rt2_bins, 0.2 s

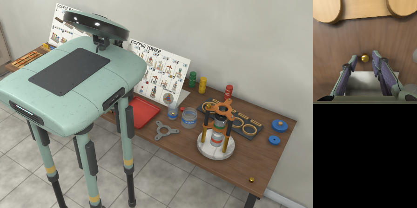R 642 345 27, 0 -1 -100, 100 0 0, 40. Base. Camera -649 -772 1253, 63 40 -66, 55 -84 2

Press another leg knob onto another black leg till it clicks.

0 128 129 124 128 128 128 236 128 128 128
